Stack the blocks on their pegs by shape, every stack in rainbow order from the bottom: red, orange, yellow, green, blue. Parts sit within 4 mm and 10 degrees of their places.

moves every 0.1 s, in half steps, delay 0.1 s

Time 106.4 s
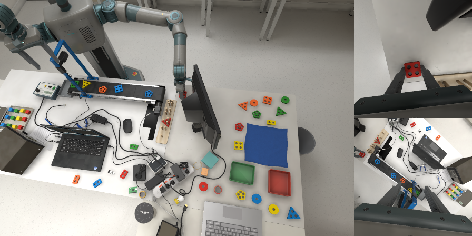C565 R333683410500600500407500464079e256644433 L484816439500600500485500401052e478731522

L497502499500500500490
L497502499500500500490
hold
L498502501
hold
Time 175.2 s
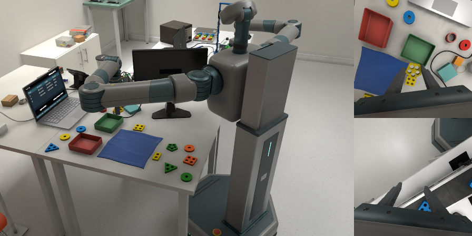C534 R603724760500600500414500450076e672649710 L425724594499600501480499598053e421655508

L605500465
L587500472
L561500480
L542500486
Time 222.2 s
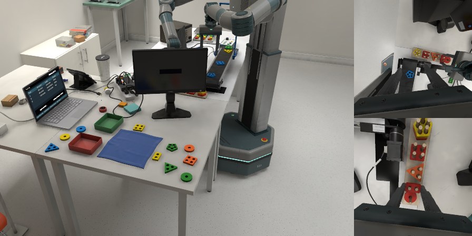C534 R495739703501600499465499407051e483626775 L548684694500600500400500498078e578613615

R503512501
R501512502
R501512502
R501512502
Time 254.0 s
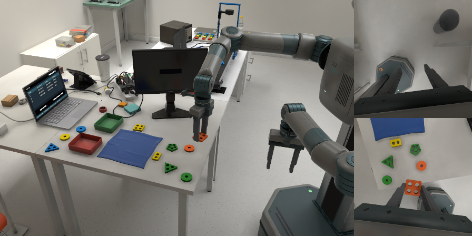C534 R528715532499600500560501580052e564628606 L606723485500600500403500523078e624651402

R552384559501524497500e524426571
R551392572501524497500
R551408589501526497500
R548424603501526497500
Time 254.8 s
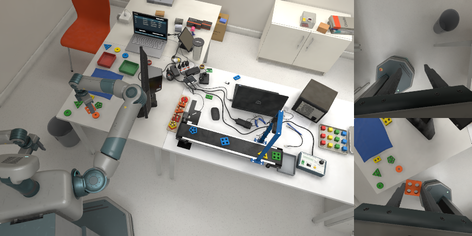C560 R378844469500600501559501419052e454766437 L301881406500600500522500597078e218809388

R633474462497528499500
R631476463498526501500
R633480464499528498500
R633480464499528498500e600516419
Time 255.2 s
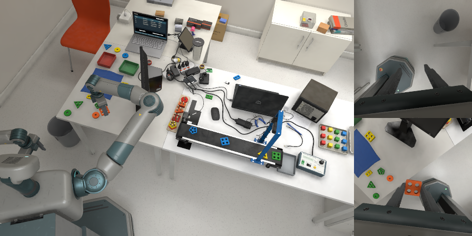C560 R401839463499600500545501411052e475766426 L301881406500600500522500597078e218809388

R634482463499528498500e593520416
R634482463499526498500e591524410
R633484464499526498500
R632486467499526498500
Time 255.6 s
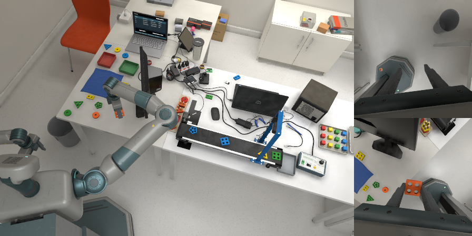C560 R425836457499600501529501404052e493770410 L301881406500600500522500597078e218809388

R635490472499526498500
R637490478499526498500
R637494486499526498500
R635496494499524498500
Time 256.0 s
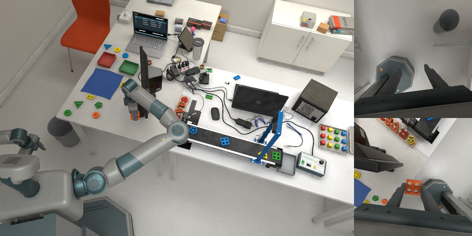C560 R449835453499600500514500401052e507778394 L301881406500600500522500597078e218809388

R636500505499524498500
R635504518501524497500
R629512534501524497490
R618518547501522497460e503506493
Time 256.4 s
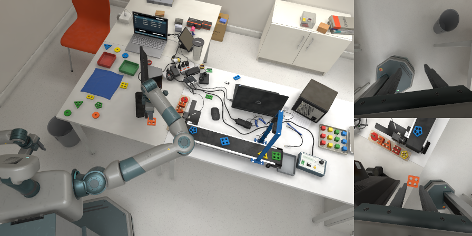C560 R472836455498600500499500400041e513786383 L301881406500600500522500597078e218809388

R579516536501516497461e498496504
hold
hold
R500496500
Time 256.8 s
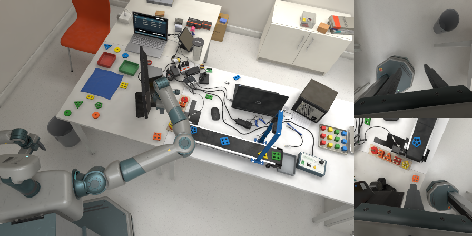C560 R485838460498600500491499400000e514787382 L301881407500600500522500597078e218809388

hold
hold
R495516496500500500540
R490538492500500500540
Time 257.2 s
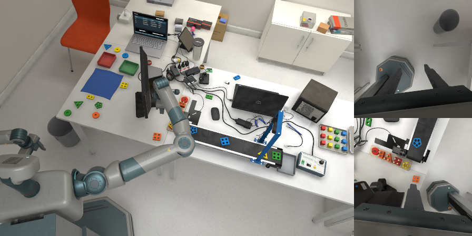C560 R485838461499600500491500400000e514786382 L301881406500600500522500597078e218809388

R484572487500500500540
R480598484500500500539
R476618482
R476628482502502499500
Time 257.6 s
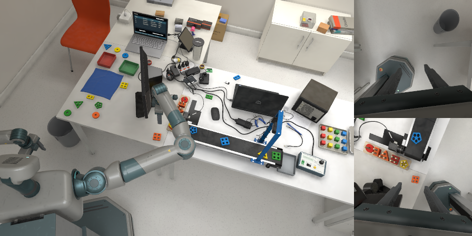C560 R482852459499600500491500400078e515789381 L301881406500600500522500597078e218809388

R473630482
R473630482
R476626482
R478618486
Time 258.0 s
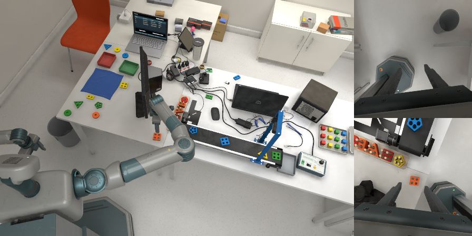C560 R478875456500600500490500401078e515793381 L301881406500600500522500597078e218809388

R485600488
R490580492
R496558493
R498538497
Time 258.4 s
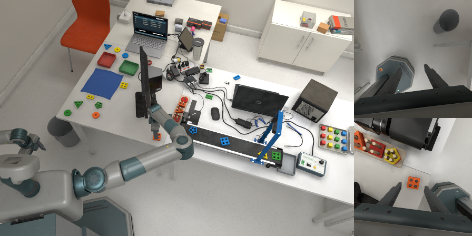C560 R476893455500600500490500401078e514795384 L301881407500600500522500597078e218809388

R499518498
hold
hold
hold
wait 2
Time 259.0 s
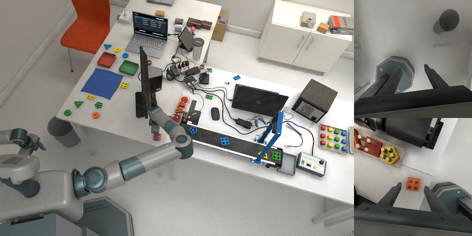C560 R476897454500600500490500401078e513796385 L301881406500600500522500597078e218809388

R496496498
hold
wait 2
R496512498499504498500
R493528497499506498500
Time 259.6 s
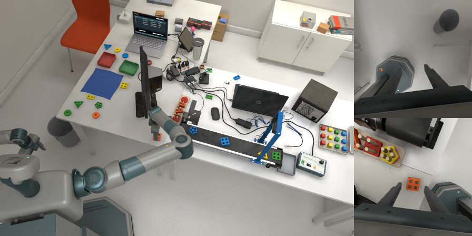C560 R475897454500600500490500401078e513796385 L301881406500600500522500597078e218809388

R495542496500506500500
R498548497500504500500
R498540497
R498528497
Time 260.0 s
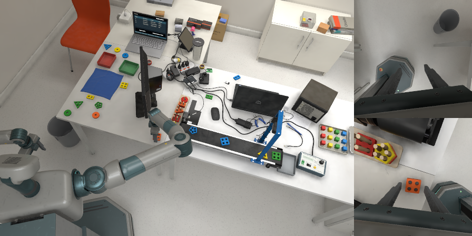C560 R475904454500600500486500401078e512797388 L301881407500600500522500598078e218809388

R499512498
hold
hold
R499498498502500499460
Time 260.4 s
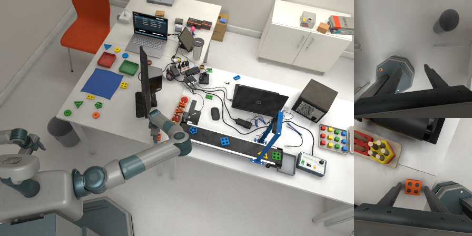C560 R475907454500600500486500401078e511798389 L301881406500600500522500597078e218809388

R499498498502500499460
R499498498500500500460
R499498498500500500490
R499498498500500500490
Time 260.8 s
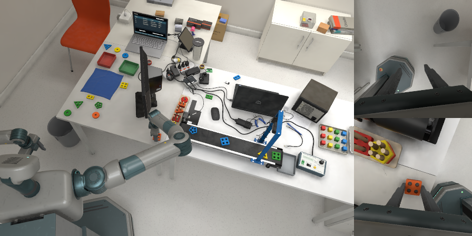C560 R475907454500600500486500401052e511798389 L301881406500600500522500597078e218809388

R499498498500500500490
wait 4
R501482497
R507464496
R524440493
R547424491
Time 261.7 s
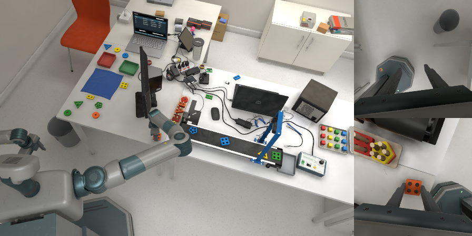C560 R475905454500600500486500401052e511798388 L301881407500600500522500597078e218809388

R572414493500498500500
R592412504
R600420527500500500500
R598430553499504498500
